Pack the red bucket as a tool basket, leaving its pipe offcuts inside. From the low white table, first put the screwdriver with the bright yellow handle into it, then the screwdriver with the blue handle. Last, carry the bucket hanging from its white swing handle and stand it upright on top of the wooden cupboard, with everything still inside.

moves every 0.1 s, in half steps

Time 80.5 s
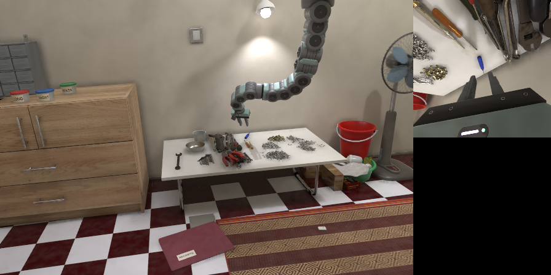C520 R553662752523579557407501537033e588597693

R506518513
R512540528
R518560545
R520568550
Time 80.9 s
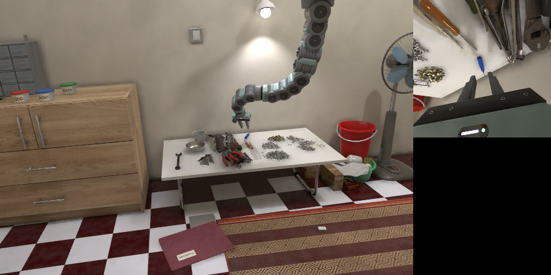C520 R556670757524579557407501538033e587599695

R518564545501500502500
R512550536
R509536525
R507528517
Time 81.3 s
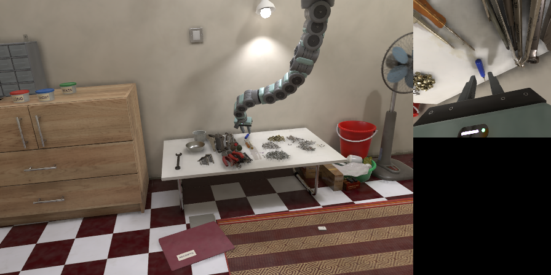C520 R559681765524578557407501538033e585601698

R504524514
R504522514
R501522512
R507522511
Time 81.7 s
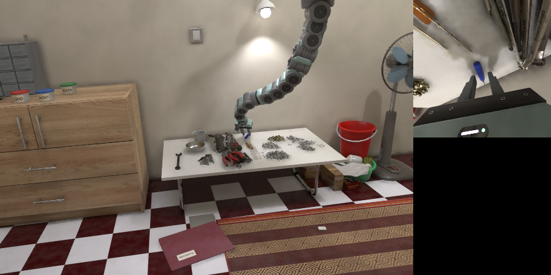C520 R560686768524579557407500538033e582601699

R504512505
R502504501
hold
R502500499500500500467
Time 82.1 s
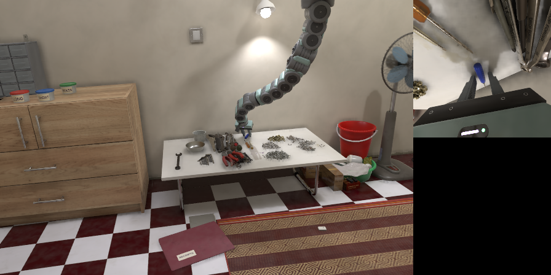C520 R560688769523579557407500538033e582601699

R500500500
hold
hold
hold
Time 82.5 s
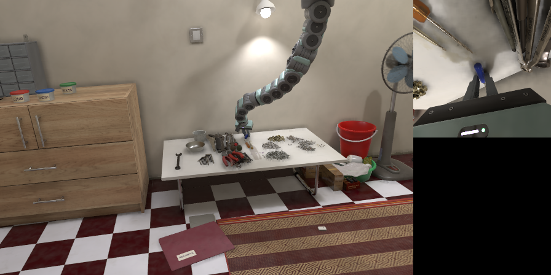C520 R560688769523579557407500538016e582601699

hold
hold
hold
R499478498
R498454494499502502500
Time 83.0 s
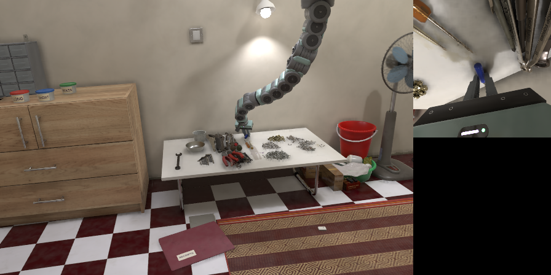C520 R560686769523579557407500538016e583601699

R508442492499506504500
R518442491500512508500
R535456490499520513500
R552470492500528516500e561496512
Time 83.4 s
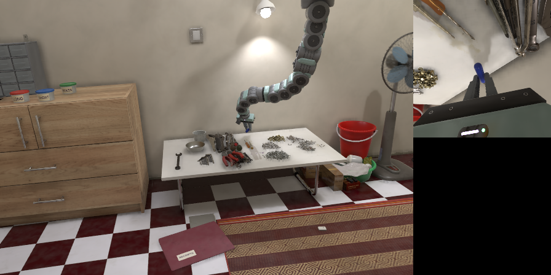C520 R564675766523581555411495545016e594601700

R560478492501532520500
R564480491499532521500
R559480490500532523500
R560480492500534523500
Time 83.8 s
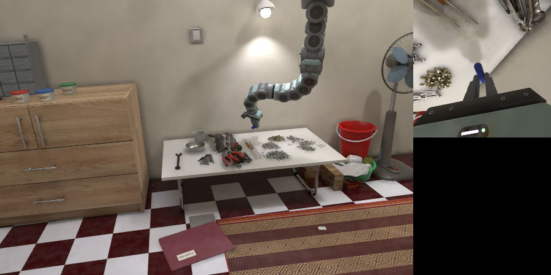C520 R576670764522584550425481563016e608601701

R562480491500534523500
R558478492500532523500
R560480492499532521500
R560480492499532521500
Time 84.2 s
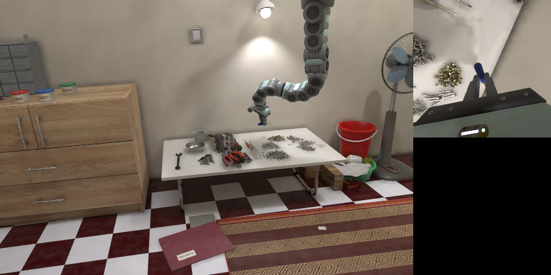C520 R589666762519587545446471579016e620601697

R556480493500532523500e551496482
R558484492499534521500e548496479
R556486491499532521500
R550488493500532523500
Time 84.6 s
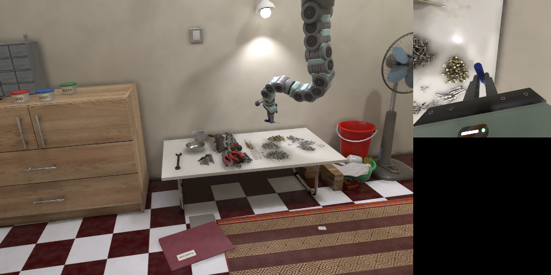C520 R601662761515590541471464589016e630600693

R546492494500532523500
R546494494499532521500
R544498494499532521500
R542500493499532521500
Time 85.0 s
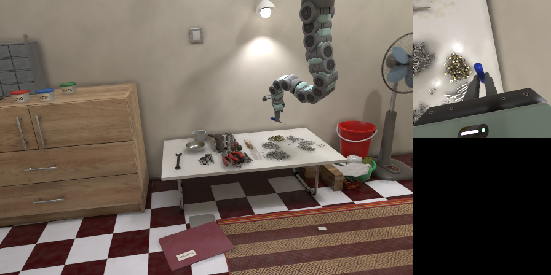C520 R610661759509592538498462592016e634601686

R538498496501532520500
R536498496502532522500e511502472
R536498496502532522500e512502474
R540500495502532522500
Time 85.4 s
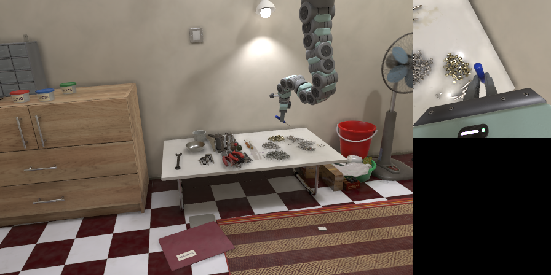C520 R618660758503593537526463589016e636601680

R540502493499532521500
R538502494499532521500
R538500496499530521500
R538500496499532521500
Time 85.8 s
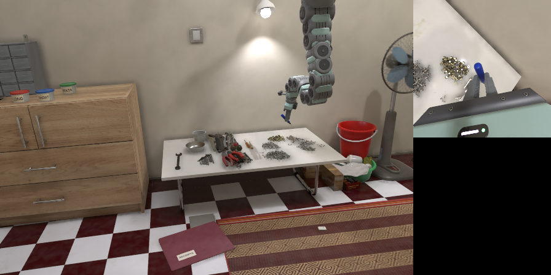C520 R627660757497593537551469581016e636602675

R538500496499532521500
R538500496502532522500
R538500496502532522500
R538500496499532521500e495500497
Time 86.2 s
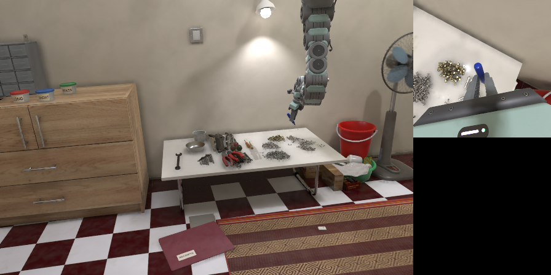C520 R635661755490591539572479566016e633602673

R539498498499530521500
R539498498499530521500
R536498496499530521500
R534500497499530519500
